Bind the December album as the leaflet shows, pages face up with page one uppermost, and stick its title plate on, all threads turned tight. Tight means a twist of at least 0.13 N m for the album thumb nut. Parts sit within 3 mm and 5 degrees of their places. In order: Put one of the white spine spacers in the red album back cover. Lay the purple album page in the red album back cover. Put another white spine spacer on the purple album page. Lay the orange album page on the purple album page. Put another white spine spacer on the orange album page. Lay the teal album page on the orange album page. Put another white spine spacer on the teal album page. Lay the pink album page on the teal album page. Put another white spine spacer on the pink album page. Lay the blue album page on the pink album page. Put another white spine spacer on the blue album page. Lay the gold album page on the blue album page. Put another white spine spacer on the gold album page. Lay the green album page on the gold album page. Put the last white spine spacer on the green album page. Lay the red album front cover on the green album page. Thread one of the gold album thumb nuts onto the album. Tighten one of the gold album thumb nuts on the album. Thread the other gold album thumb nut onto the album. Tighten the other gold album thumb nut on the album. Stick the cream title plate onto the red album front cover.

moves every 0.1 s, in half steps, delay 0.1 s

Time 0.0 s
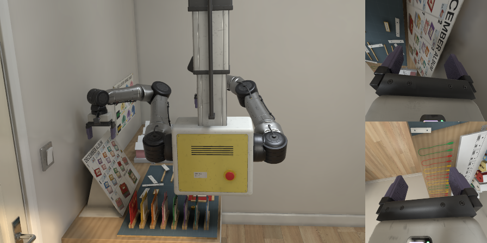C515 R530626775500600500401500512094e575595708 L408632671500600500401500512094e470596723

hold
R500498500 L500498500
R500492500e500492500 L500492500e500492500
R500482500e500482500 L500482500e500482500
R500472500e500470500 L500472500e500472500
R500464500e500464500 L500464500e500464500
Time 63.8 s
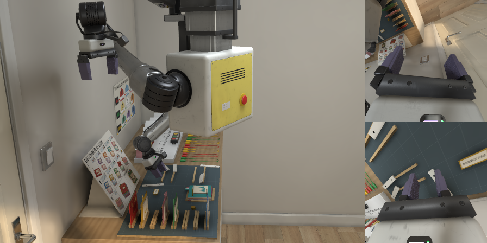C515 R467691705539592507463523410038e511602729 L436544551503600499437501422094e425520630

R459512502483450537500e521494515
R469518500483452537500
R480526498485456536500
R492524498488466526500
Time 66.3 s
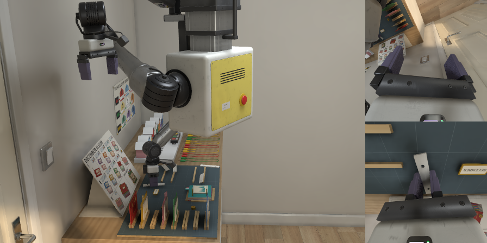C515 R463702701500600500506500400019e520606731 L436544552503600499437501422094e425520630

R603464423500510500500e559494526
R611468413500510500500e561506518
R613468412500510500500e560512512
R611468413499510498500e557520504
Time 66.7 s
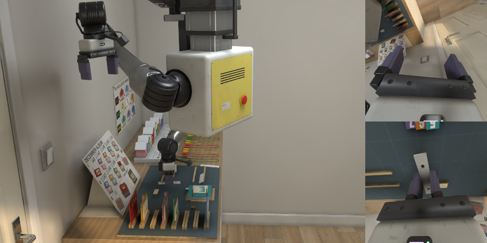C515 R485695685500600500499500400019e533606736 L436544552503600499437501422094e425520630

R612468415499512498500e554524499
R610474416500512500500e551532491
R605482422500510500500e547536485
R579496438500506500500e536534482
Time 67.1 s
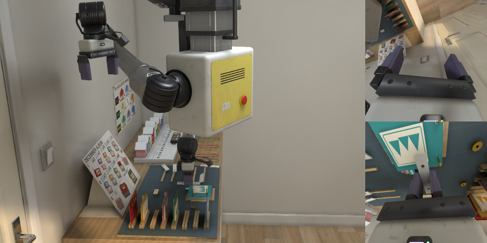C515 R507689668500600500491500400019e543612734 L436544552503600499437501422094e425520630

R553508460500504500500e523528483
R523510481
hold
R500500500
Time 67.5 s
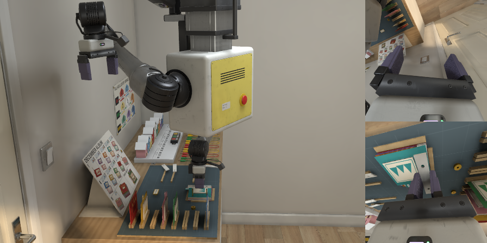C515 R514690662500600500489500401019e546616732 L436544551503600499437501422094e425520630

hold
hold
R498504501499502498500
R498508501
R498510501
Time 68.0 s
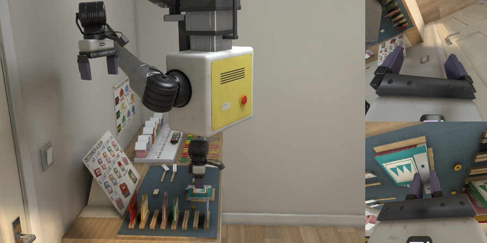C515 R514691662501600500488500401019e546616732 L436544552503600499437501422094e425520630

R500510500
R500510500
R500512500
R500522500
